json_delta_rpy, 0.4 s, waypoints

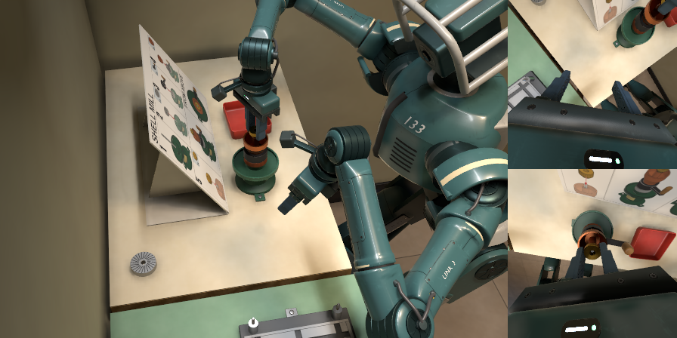R 411 -103 991, 0 0 -100, 43 -90 0, 28. L 368 128 1027, 28 -31 -91, -73 -68 0, 78. Base. Camera 581 836 1894, -12 -67 -73, -99 17 0

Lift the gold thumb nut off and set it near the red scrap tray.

{"right": {"position": {"x": -0.2, "y": 0.0, "z": 0.7}, "rotation": {"roll": -0.3, "pitch": -0.2, "yaw": 49.4}, "grip": 0.13}, "left": {"position": {"x": 0.2, "y": -0.5, "z": 0.3}}, "base": {"forward": -0.2, "left": 0.1, "turn_left": 0.0}}
